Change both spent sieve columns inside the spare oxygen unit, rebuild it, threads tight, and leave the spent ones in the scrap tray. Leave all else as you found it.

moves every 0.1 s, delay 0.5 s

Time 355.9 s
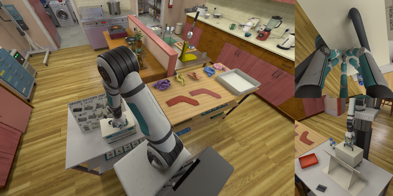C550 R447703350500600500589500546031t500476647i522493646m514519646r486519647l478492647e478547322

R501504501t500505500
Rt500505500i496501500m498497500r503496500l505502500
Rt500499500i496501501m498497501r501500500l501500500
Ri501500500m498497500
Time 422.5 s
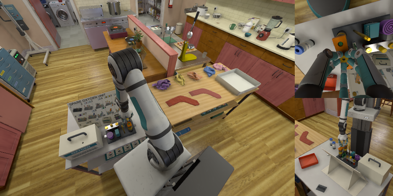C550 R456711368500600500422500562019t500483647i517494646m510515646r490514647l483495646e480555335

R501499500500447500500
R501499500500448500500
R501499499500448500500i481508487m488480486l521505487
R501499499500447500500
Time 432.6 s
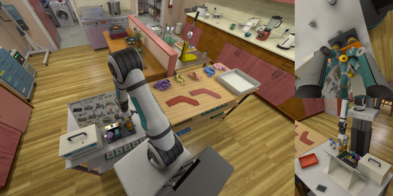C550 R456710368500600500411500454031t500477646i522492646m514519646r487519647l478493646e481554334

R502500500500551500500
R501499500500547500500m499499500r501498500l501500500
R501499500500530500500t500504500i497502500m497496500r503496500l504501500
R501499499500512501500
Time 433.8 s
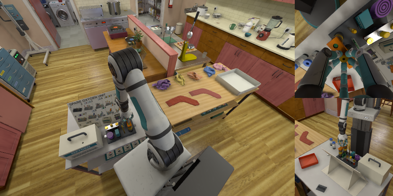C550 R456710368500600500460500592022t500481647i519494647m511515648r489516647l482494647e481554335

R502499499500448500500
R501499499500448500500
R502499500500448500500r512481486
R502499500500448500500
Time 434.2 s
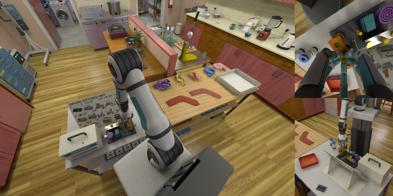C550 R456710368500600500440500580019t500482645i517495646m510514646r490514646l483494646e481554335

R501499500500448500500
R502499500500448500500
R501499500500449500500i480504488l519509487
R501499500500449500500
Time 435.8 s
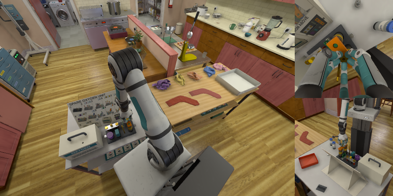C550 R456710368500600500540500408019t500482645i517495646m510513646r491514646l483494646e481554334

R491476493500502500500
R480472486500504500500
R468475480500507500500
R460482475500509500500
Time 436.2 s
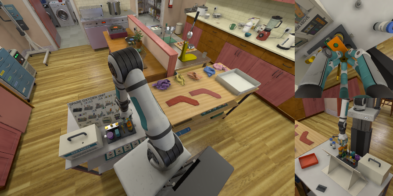C550 R456709368500600500540500408019t500482645i517495646m510513646r491514646l483494646e481554334

R455488473500510500500m486482486r511480487l519508488
R454491472500510500500
R455494472499510500500
R455496472499511501500
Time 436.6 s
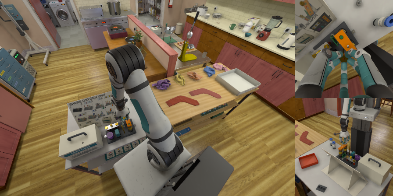C550 R449699364500600500536500407019t500482645i517495646m510513646r491514646l483494646e482548327

R455498472500511501500
R455500472500510501500
R454501472500510501500i481504489r511480486
R454501472499510501500
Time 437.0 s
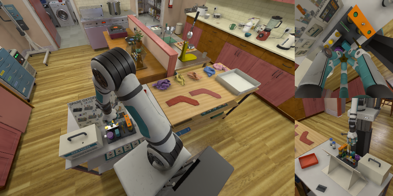C550 R429694352501600501522500402019t500482645i517495645m510513646r490514646l483494646e476547318

R455502472499510501500
R455504473500511501500
R455505472500511500500
R455505472500510500500
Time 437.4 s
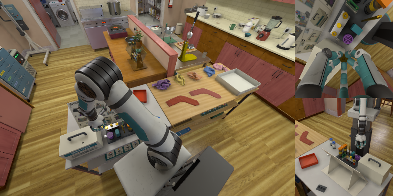C550 R409694340501600501506500400019t500482646i517495645m510513646r490514646l483494646e467550312

R458506474500509501500
R463507477500507501500
R474506484500504501500
R486504491
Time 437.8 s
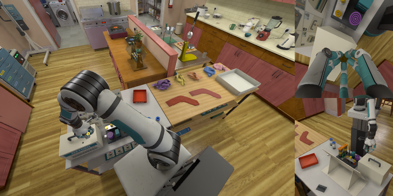C550 R388696327501600500490500401019t500482646i517495646m510513646r490514646l483494646e456557306

R494501496
R499500498
R500499499
hold
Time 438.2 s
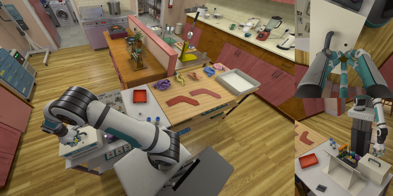C550 R370699317501600501478501403019t500482646i517495646m510513646r490514646l483494646e447568301

Rt500514492i481503490r512481486l519510488
hold
R502500500
R503506501
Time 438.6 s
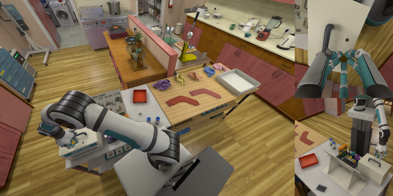C550 R367700315501600501477501403019t500482646i517495646m510513646r490514646l483494646e444571300

R504514502
R503520501
R502522500
R502515500
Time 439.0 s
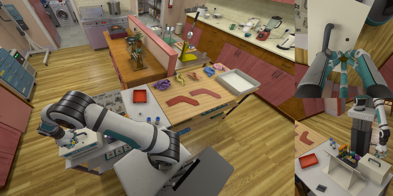C550 R367700315500600500477501403019t500482646i517494646m510513646r490514646l483494646e444571300

R502506500
hold
Ri481504488r511480486l519508487
R501499500
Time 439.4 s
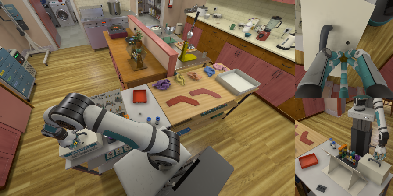C550 R368707315501600500477500403019t500482646i517494646m510513646r490514646l483494646e442575300

hold
hold
R502500500
hold
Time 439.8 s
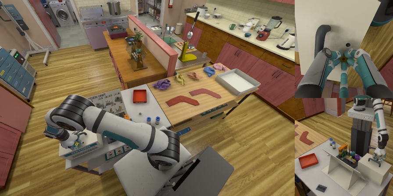C550 R368710315500600500477501403019t500482646i517494646m510513646r490514646l483494646e441577301

hold
R501500499500501500500t500508496i490502495m493491494r506490494l510505495
R501499499t500501500i499500500m500499500r500499500l501500500
Rt500499500i501500500m500501500r500501500l499500500
hold
Rt500499499i500500499m500500499r500500499l500500499
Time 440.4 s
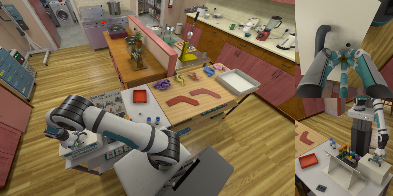C550 R368711316500600500477501403019t500482646i517494646m510513646r490514646l483494646e441577301

Ri501499499m501500499r499500499l499500499
R502499500t500495500i504498500m503504500r497504500l495499500
Rt500492500i508497500m506508500r494508500l492498500
R501495500t500494501i506498501m505507501r495506501l494499501
R501488500t500498501m502504501
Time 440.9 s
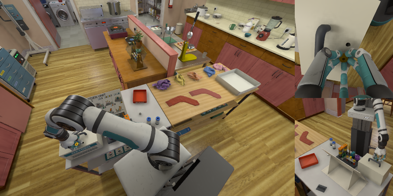C550 R368711315500600500476501403023t500479646i519494646m511515646r489516646l481493646e441577301

R502477500
R502465500
R502462500
R501471500
R501483500
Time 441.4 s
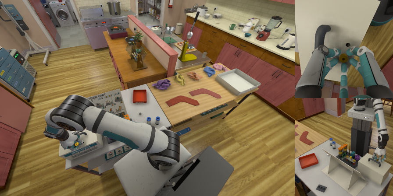C550 R368710315500600500476501403037t500472646i525491646m516521646r485521646l475492646e441577301

R501492500
hold
hold
Rt500497501i504499502m502502501r499502501l496499501
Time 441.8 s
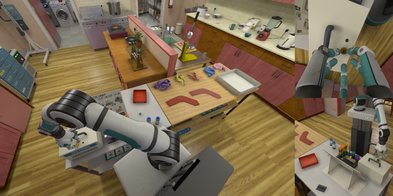C550 R368697315500600501476501403039t500473647i526491646m516522647r484522647l474492647e445569300

Rt500484504i518494506m510513504r491513504l482494505
Rt500465505i552484502m522531505r478531505l445482501
Rt500449500i570478489m530542500r470541500l426476487
Rt500455495i559481483m527537495r473537495l441481482
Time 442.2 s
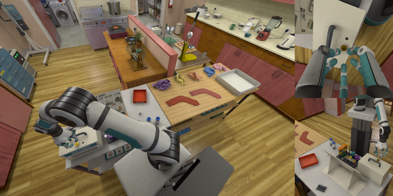C550 R368693315500600500476501403039t500473647i526491646m516522647r484522647l474492647e447567299

Ri533489484l465488481
Rt500489497i515495490l485495488
Rl491497493
Ri506498495
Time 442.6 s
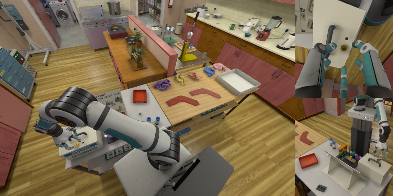C550 R368693315500600500476501403090t500447652i559481653m531543652r469543652l439480653e447567299

hold
R503498500t500506500i506498495m498497500r502497500
R506497502t500510500m496495500r504494500
R511496505500501500500t500512500m494493500r505492500
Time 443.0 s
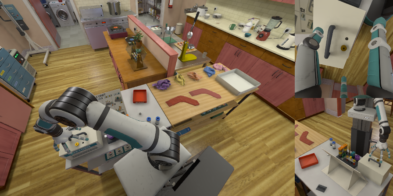C550 R368693315500600500476501403158t500410647i605466636m552572647r448572647l391464632e447567299

R518496510500503500500t500510500m494492500r506492500
R524497514500505501500t500507500m494492500r506492500
R531498517500508501500t500505500m494491500r506492500
R535499519500511500500t500505500m494491500r506492500
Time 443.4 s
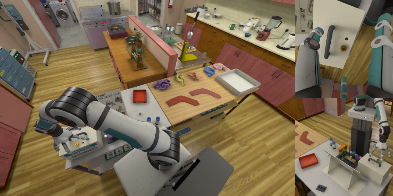C550 R368693316500600500476501403157t500413647i610464632m551570647r449570647l388463629e447567299

R535499520500512500500t500505500m494491500r507491500
R535500520500512500500t500506500m493491500r507491500
R535500520500512499500t500507500m493491500r507491500
R536501520500512499500t500508500m493491500r507491500
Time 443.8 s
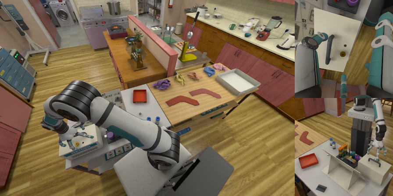C550 R376692321500600500471500404132t500426647i611464631m544560647r456560647l388463629e450563301

R536501520500512500500t500508500m493491500r507491500
R536501520500512500500t500508500m493491500r507491500
R535501520500512500500t500508500m493490500r507490500
R535501520500512500500t500509500m493490500r507490500
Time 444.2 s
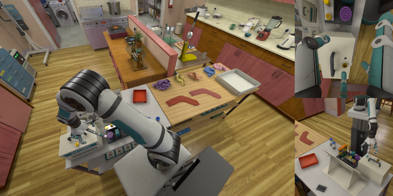C550 R391692329500600500454500411109t500433647i611464631m536549647r464549647l388463629e457556305

R535501520500512500500t500510500m494491500r506491500
R536502520501511499500t500510500m497496500r503496500
R536502520501511499500t500510500m498497500r502497500
R535502520500512500500t500511500
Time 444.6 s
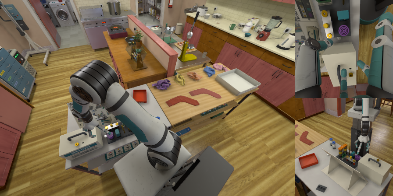C550 R406693338500600500438500421085t500443647i611464631m527538647r473538647l388463629e464552310

R535502520500512500500t500506500
R536503520500512500500t500502499m499499499r501499499
R535503520500512500500t500502500m500499500r500499500
R535503520500512499500
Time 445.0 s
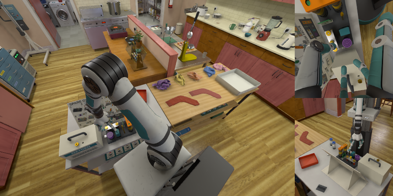C550 R421694347500600500425500434062t500456647i611464631m521530647r479529647l388463629e470549314

R535504520501511499500t500502500
R533504518501510500500
R528504515500507500500
R521504512500504500500
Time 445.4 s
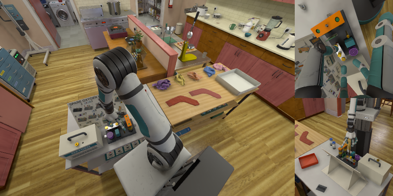C550 R436696356499600500414499449054t500463647i611464631m520528646r480528646l388463629e477547320

R514504508
R508503503
hold
hold
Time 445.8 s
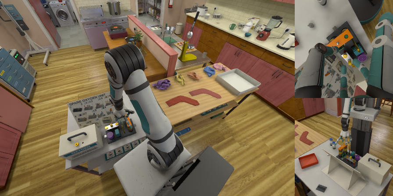C550 R450698364500600500407500463053t500465647i611464631m520528647r480528647l388463629e483547325

R501499500
hold
hold
hold
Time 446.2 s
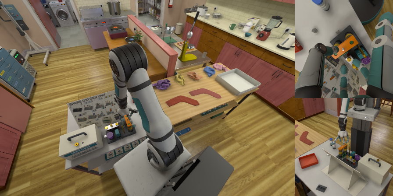C550 R455700367500600500406500465053t500465647i611464631m520528647r480527647l388463629e485548328

R501505500500499500500
R502513500500498500500
R502523500500497500500
R502529500500496500500t500502500m498498500r502498500
R501525499t500505500m496496500r504496500
R501516499t500505500m496496500r504496500
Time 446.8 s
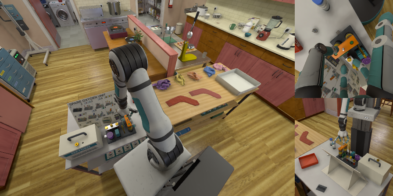C550 R455700367500600500406500465053t500465647i611464631m520528647r480527647l388463629e485548328

R502509499t500505500m497495500r503495500
R502505500t500505500m497495500r503495500
R501502500t500505500m497495500r503495500
Rt500501499m499498499r501498499
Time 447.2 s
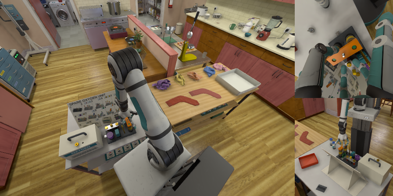C550 R456711367501600499408500460050t500467647i611464631m520527647r480527647l388463629e481554334

Rt500507497i500500499m496494497r504494497l502501502
Rt500513493i497501502m493490494r507490494l506502505
Rt500517492i495502504m491488493r508488493
Rt500516492i495502504l506502505
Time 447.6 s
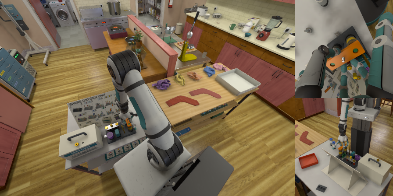C550 R456715367500600500408500460038t500473647i611464631m516522647r484522647l388463629e479557337

Ri497501502r507488494l506502505
Ri499500501m493488494l506502505
Rl506502504
R501495500i501499499l506502504
R502489500l507502504
